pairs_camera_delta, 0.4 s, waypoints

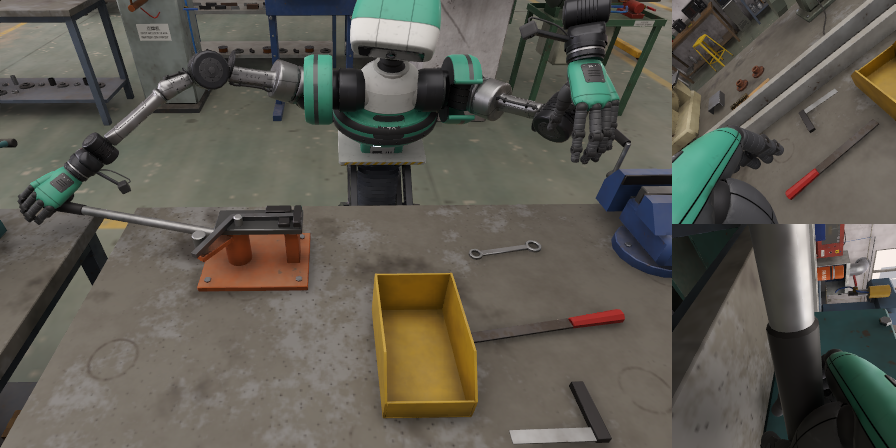R -724 -19 1052, -72 53 46, -17 50 -85, 16, tips 18 29 123, 20 59 123, 4 62 124, -12 61 122, -28 63 109. L 424 -155 790, -1 78 63, -2 -63 78, 96, tips 15 12 123, 21 -106 124, 4 -106 125, -13 -107 122, -28 -104 102. Camera 707, 0 -77 -64

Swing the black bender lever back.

R: position x=+1 y=+8 z=-5 rotation rx=+1.5 ry=+1.6 rz=+1.5 grip=-16 thumb thumb_x=-2 thumb_y=+13 thumb_z=-3 index index_x=+0 index_y=+0 index_z=+0 middle middle_x=+0 middle_y=+0 middle_z=+0 ring ring_x=+0 ring_y=+0 ring_z=+0 little little_x=+0 little_y=+0 little_z=+0 | L: position x=+0 y=+1 z=+0
